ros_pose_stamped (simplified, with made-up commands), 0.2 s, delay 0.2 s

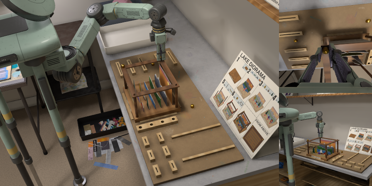R 704 -59 199, 0 0 -100, -23 -97 0, 21. Base. Camera 117 -1370 1126, 25 73 -63, 92 -39 -9
pose: {position: {x: 0.7038, y: -0.0588, z: 0.1987}, orientation: {x: 0.993, y: -0.114, z: 0.001, w: 0.000}}
gripper: {position: 0.0209}
base: {forward: 0.0000, left: 0.0000, turn_left: 0.000}

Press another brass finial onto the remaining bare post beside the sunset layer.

pose: {position: {x: 0.7037, y: -0.0587, z: 0.2096}, orientation: {x: 0.993, y: -0.114, z: 0.001, w: 0.000}}
gripper: {position: 0.0276}
base: {forward: -0.0001, left: -0.0001, turn_left: 0.000}
